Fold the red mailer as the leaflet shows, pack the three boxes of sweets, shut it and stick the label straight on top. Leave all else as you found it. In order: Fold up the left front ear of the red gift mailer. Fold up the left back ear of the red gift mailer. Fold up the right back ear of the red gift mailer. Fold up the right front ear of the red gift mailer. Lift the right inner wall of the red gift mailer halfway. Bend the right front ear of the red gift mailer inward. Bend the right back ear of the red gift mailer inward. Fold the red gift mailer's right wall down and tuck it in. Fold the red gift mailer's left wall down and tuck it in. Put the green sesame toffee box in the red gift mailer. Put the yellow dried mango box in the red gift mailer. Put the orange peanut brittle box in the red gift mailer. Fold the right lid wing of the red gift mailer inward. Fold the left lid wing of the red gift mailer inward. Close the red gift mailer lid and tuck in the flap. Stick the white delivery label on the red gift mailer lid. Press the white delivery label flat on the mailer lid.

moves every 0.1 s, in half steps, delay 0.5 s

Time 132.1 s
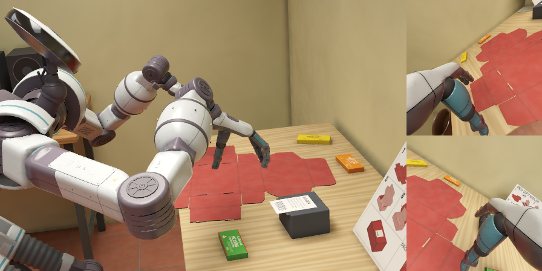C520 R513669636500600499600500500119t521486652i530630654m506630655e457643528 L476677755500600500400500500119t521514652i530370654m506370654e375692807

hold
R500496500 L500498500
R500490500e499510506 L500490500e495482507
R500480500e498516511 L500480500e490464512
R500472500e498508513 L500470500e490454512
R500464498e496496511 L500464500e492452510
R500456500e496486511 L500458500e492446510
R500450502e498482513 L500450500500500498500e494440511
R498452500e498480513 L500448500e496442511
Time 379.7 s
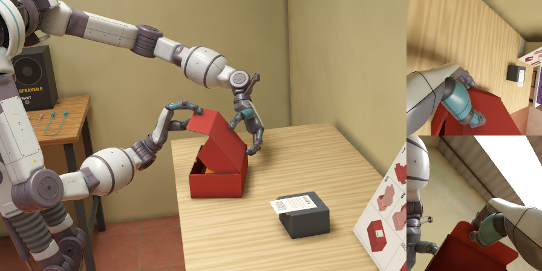C520 R483652706599491486491400501000t523552651i531569654m506570654e366671619 L520676708457521412444417507086t521495653i529390655m507387655e435605814

Lm498505500
hold
R510510498t502518493i498485494m500493498 Lm498505500
R518520497t502517494i498486494m500494498 Lm498506500
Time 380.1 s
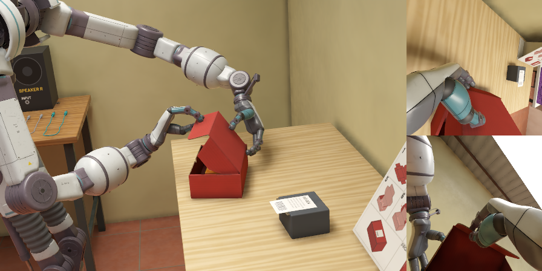C520 R483657706599506487506400499000t523550652i531568654m506569653e361672620 L521676708457521412444417507086t521495653i529390655m506388654e435606814

R524528496t502516494
R526530496i500487495 Lm498507500
R522530498501500506500t501509497i500493498m500496499 L498504500501502504500
R514528500502500512500t500502499i500499500m500498500 L498504500m498509500
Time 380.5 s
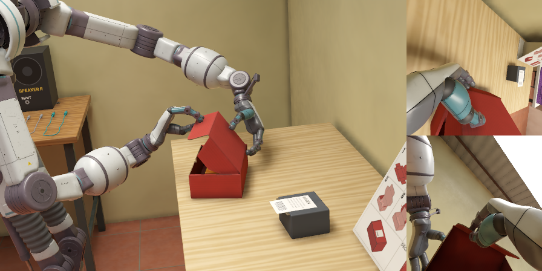C520 R483657706599506486506400499000t523550652i531568654m506569653e361672620 L521676707457521412444417507086t521495653i529390655m506388654e435606814

R506528501502498514500i499499500m500498500
R500522502502498514500t500505499i500498499m500496499
R494518503502498512500t500505498m501495498 Lm498508499
R492518503504498511500i500497498m501495498
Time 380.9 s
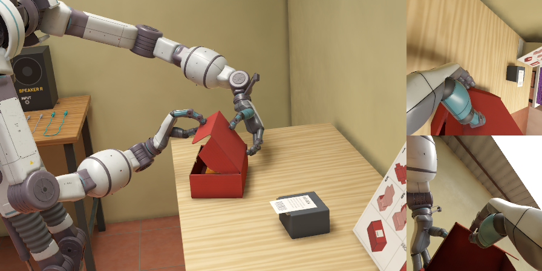C520 R485660705599503486503400500005t522545654i530569654m506572653e363672621 L521676708457521412444418508086t521495653i529390655m506387655e435606814

R496516503t501503498i500500498m501497498
Rt500499498i500505498m501501498
R504506501t500497498i500506498m500502498
Ri500506499m500502499
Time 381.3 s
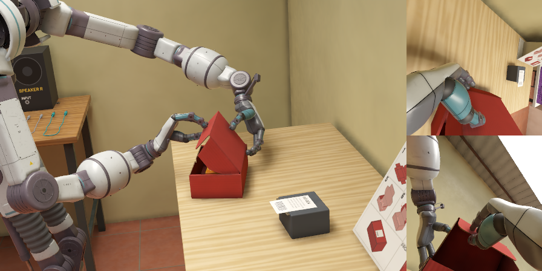C520 R485664706599509485509400499016t522540655i530574656m505578656e361673622 L521676708457521412444418508085t521495653i529390655m506389655e435606814

Ri500503501
Rt500499500i500500501
Rt500500501
Lm500506500
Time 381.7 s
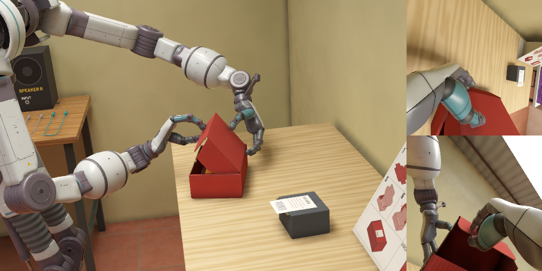C520 R483667706598512486512401498020t522538653i530577654m506581654e359673622 L521676708457521412444417508085t521495653i529390655m505390654e435606814

Rt500500501 Lm500505500
hold
Ri500499501m500498501
R498508500500500510500 L496502503499500494500
R488520502502500526500m500497501 L495506509497500480500m500504500
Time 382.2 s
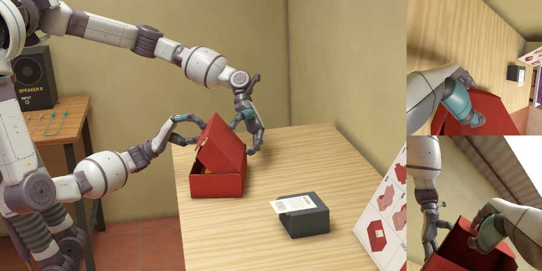C520 R484667706598513486513401498026t522536653i530581654m506583654e359673622 L521676708456521412444417508084t521495653i529390655m505391654e435605814

R480530503504500536500i500498500 L492508512495500472500
R478532504506500537500m501496499 L487508508495500470500m500499500
R484532503506500535500i500498499m501497499 L487504504495498472500m500496500e473510531
R488534502503498532500 L488508502496498474500m500496500
R490534502502498526500m499500500e480504503 L490508502496500474500m500496500
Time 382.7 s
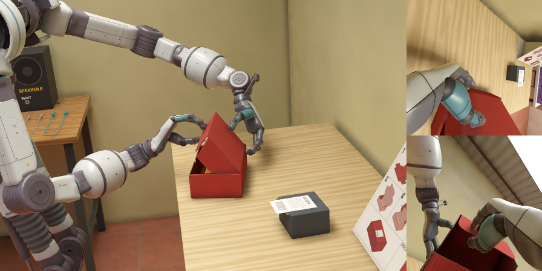C520 R483668706597518486518402498027t522536653i530582655m506584655e358673622 L521676708457523412441420508083t521495653i529390655m505393654e435606815

R492532501504500522500m499500500e487504504 L488510500498500476500
R492532501503502520500e487504508 L488510502498498474500t498499499
R488532502503502520500 L486510502495500468500t497498499
R478528502501500516500t500497500i500505500m500503500 L486514500495500470500
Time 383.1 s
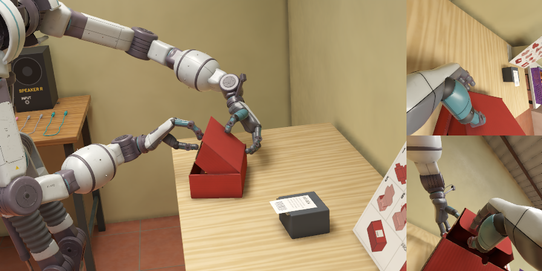C520 R479675707589543488543410494024t522536653i530580655m506580654e349675624 L518677710463528412425434510083t522494654i529390655m505392654e429609821

R470514503t500494500i500509500m500508500 L488514502496500476500
R464502504i500511501m500509501 L492512501497500480500t494499500
R460502505i500505501m500505501 L492514501497498482500t494499500
R468502505m500501500 L492514501497498480500t493499500
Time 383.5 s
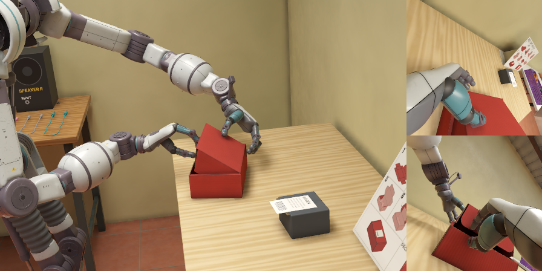C520 R476683707581557489557418492023t521536653i530578654m506580654e345676625 L516679710469533411414450512085t524495653i529390655m505390654e424612826

R486500502i500498500m500499500 L490516502496500476500t493498500
L490516502495500472500
Rm500499500 L490516502497500470500t493499500
L492514501497500472500
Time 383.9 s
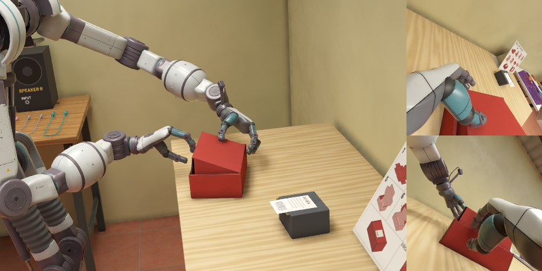C520 R469686708578562489561421492036t521531653i530587655m506587655e340676625 L515681710474535410407466513085t524495653i529390655m505389654e417619828

L494512501496500478500
R494482501 L498508502497500492500t495501499
R486450502e495498497 L506502499500500512500e521476504
R480426503e496498499 L514494498502500524500t494502499
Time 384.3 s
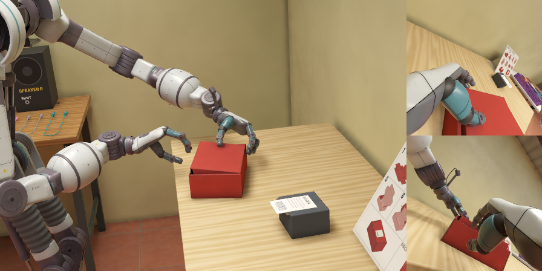C520 R466686708578561489561421492036t521530653i530586655m506587655e337676625 L513683710481537409402483514083t522493653i529390655m505389654e410628827

R480420501e494500501 L518488499505500530500
R482440501 L513488506504500524500t503501500
R492470501 L511474518501500506500t505501500
L506468534500500490500
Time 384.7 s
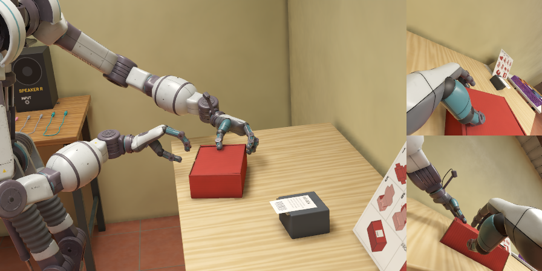C520 R465683709578562489561421492036t521530653i530586655m506587655e336676625 L513685710484537408401492514083t522493653i529390655m505389654e403636825

L502460546498500478500
L501468538498500478500
L499486518498500488500
hold
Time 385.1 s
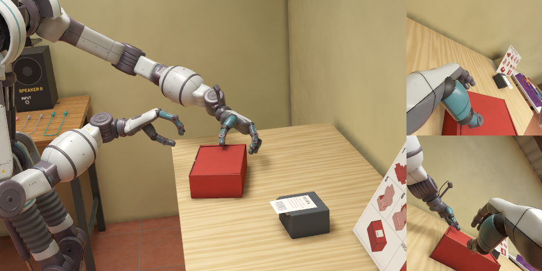C520 R461669709578562489561421492036t521530653i530586655m506587655e335676625 L516682711478535409404475513084t518494653i529390655m505389654e413625827

hold
hold
hold
R498500500
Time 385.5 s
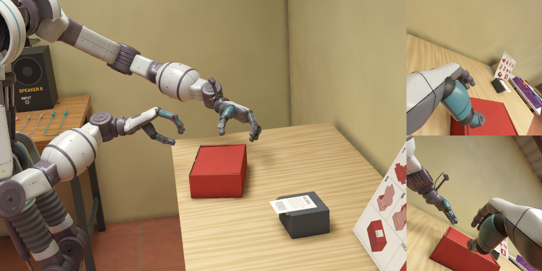C520 R461668709578562489561421492036t521530653i530586655m506587655e335676625 L516675719483538409402488513085t521495653i529390655m505389654e407625832

hold
hold
hold
R498480478498500498500 L502496502507512491500
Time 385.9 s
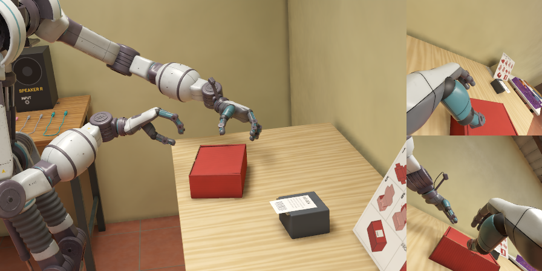C520 R461669709578562489561421492036t521530653i530586655m506587655e335676625 L517675719483537409402488514085t521495653i529390655m505389654e407626832

R500462451497500496500 L505492503513522482500
R517470424497500494500e507480432 L509488503514526477500
R537492408495500495500e516474418 L508490501514528477500
R549502398495500497500e518470416 L508490501514528477500
R550504400495500497500e512468419 L509490503514526477500
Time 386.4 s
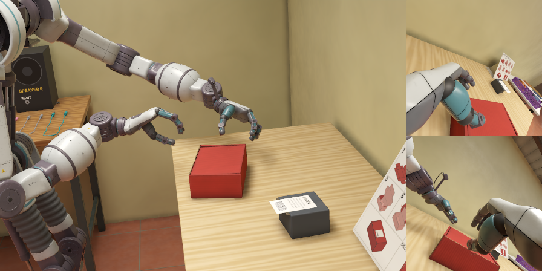C520 R461668709578562489561421492036t521530653i530586655m506587655e335676625 L517675719483537409402488514085t521495653i529390655m505389654e407626832

R548500400495500495500e513464421 L505490503515526479500
R546498401495500495500e511462423 L505486503513526480500
R546500401497500496500e510460427 L505488503515526479500
R548502400495500497500e509460432 L507490503514526477500
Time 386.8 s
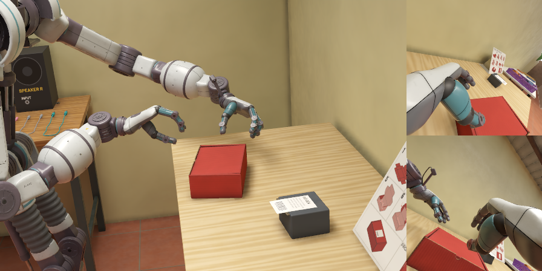C520 R463663697580559488559419494036t521530653i530586655m506587655e336673612 L517673720475547416404500528085t521495653i529390655m505389654e410626828

R548502400495500497500e509458436 L506488501514528477500
R548504400495500497500e508460440 L504492501515528479500
R548500400495500495500e509460446 L504488501515526479500
R548500400495500495500e508460450 L505490503515526479500
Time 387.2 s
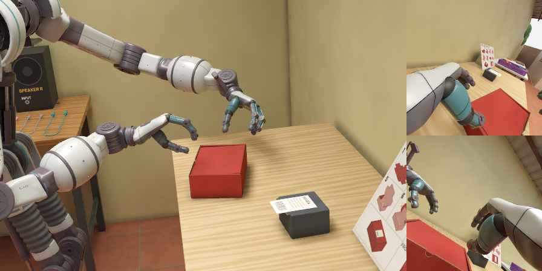C520 R475663673582556486556417497036t521530653i530586655m506587655e339665595 L518671721468562428414513550085t521495653i529390655m505389654e415624825

R546500401e508460454 L506490501514526477500
R546500401497500496500e509462458 L506492501514526477500t500496500m500502500
R548502400495500495500e510466464 L504496501515526479500t500492500i500503499m500505500
R548502402495500495500e513470469 L506494501515526479500t500489500i500506499m500509500
